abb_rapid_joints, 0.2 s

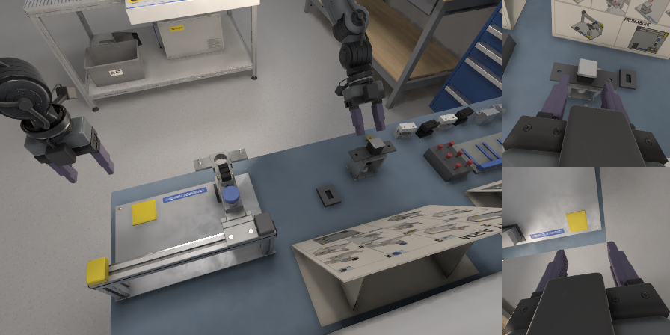R joints -19 47 -10 120 -83 -52 112, 225 -319 1046, 0 0 -100, 0 -100 0, 63. L joints -44 0 25 93 -24 3 1, 218 378 945, 78 0 -62, 0 -100 0, 52. Torso joints 738. Base. Camera 625 -77 1500, -56 15 -82, 28 96 -2
T_ROB_R: MoveAbsJ [-19.3,46.6,-10.3,119.5,-83.2,-52.0,112.4], vmax, fine, tool0;
T_ROB_R: g_MoveTo 63.5;
T_ROB_L: MoveAbsJ [-44.3,0.2,24.6,93.1,-24.5,3.1,1.3], vmax, fine, tool0;
T_ROB_L: g_MoveTo 51.7;
Set_torso [738.2];
Set_base [0.0,0.0,0.0];

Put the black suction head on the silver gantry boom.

T_ROB_R: MoveAbsJ [-19.1,46.5,-10.3,119.5,-83.4,-52.0,112.6], vmax, fine, tool0;
T_ROB_R: g_MoveTo 64.1;
T_ROB_L: MoveAbsJ [-45.5,10.7,17.1,105.6,-21.6,-25.9,17.0], vmax, fine, tool0;
Set_base [-0.1,-0.1,0.0];
